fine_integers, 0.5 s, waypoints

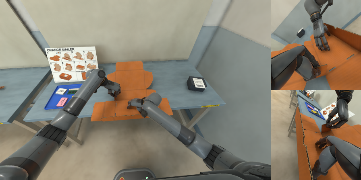R 506 -32 867, 3 3 -100, 63 77 4, 96, tips 17 -11 122, 29 106 123, 6 105 125, -18 107 121. L 605 104 930, 6 0 -100, -4 100 0, 0, tips 16 -29 123, 23 -43 122, 6 -43 121, -13 -47 121. Base. Camera 127 -5 1495, 68 -5 -73, -7 -100 0
50638,-3181,86662,10497,29450,573,9600,1654,-1118,12162,2903,10567,12334,560,10493,12463,-1797,10684,12107,60489,10392,93026,-593,30802,27,0,1565,-2868,12261,2310,-4256,12203,560,-4303,12111,-1259,-4741,12131,0,0,0

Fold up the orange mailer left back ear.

50652,-3595,85469,10722,29540,208,8515,1749,-736,12264,2856,10502,12342,560,10092,12686,-1797,10676,12109,57090,10281,90957,-582,30704,39,0,2182,-4969,11562,2210,-3155,11603,560,-3797,11901,-1285,-4731,12132,4,0,-5
